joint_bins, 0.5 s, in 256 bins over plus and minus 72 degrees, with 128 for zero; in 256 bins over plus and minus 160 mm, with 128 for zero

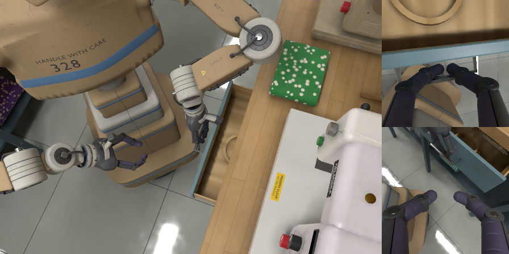R joints 64 26 -60 115 -69 -12 162, 345 10 173, 5 71 -70, 100 0 7, 23, tips 0 -20 146, 0 20 146. L joints 92 25 -115 125 -73 -34 -38, 353 203 48, 33 0 -94, 64 -73 22, 3, tips 0 10 146, 0 -9 146. Torso joints 401. Camera 629 96 1028, -31 8 -95, 42 90 -6

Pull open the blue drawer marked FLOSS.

128 128 128 128 128 128 128 47 128 128 128 128 128 128 127 113 132 129 137 148 143 7 128 128 128 128 128 128 129
